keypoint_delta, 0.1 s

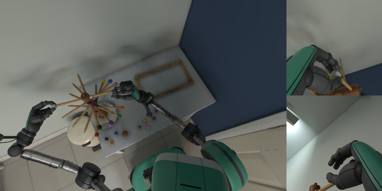R -136 711 263, -93 -31 -21, 26 -94 24, 14, tips 15 32 125, 24 61 125, 6 61 125, -10 40 66, -22 39 59. L -411 714 206, 90 -14 42, 39 -17 -90, 11, tips 15 -34 124, 24 -59 124, 6 -61 125, -10 -43 56, -22 -42 51. Base. Camera 1079, -1 94 34, 100 1 0

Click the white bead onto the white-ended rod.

R500500500500500500500500500t500500500i500501500m500500500r500500500l500500500 L500500500497502510505498491t500496499i499501500m500503499r500500500l500500500 B500500500
